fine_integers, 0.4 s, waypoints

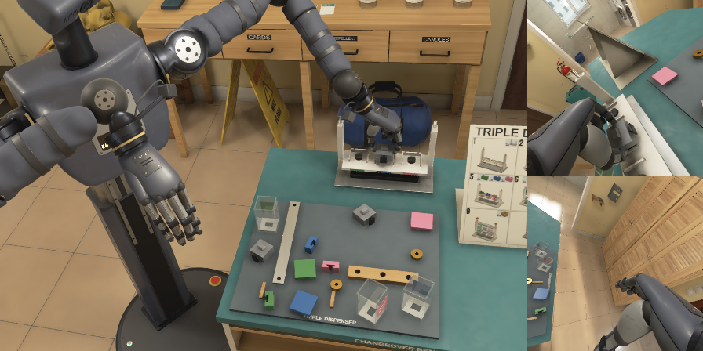R 484 -58 445, 0 0 -100, 100 0 0, 96, tips 15 -12 123, 21 106 124, 4 106 125, -13 107 122, -28 104 102. L 394 596 105, 1 -2 -100, -81 -59 0, 24, tips 15 -20 124, 16 -73 125, 6 -45 62, -10 -43 56, -22 -41 51. Base. Camera 1115 -275 1123, -60 39 -70, 63 77 -12
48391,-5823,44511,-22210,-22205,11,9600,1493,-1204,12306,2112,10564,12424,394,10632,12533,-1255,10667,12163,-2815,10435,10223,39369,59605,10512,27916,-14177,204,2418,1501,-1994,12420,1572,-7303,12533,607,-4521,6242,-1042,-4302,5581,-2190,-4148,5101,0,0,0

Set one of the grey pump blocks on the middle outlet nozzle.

48373,-5818,44514,-22214,-22204,4,9600,1492,-1200,12307,2112,10562,12425,393,10631,12533,-1256,10666,12164,-2816,10434,10224,39342,59886,10512,27951,-14166,185,862,1699,-4090,11923,1776,-5104,11928,609,-4484,6270,-1065,-4336,5555,-2148,-4147,5110,0,2,-2
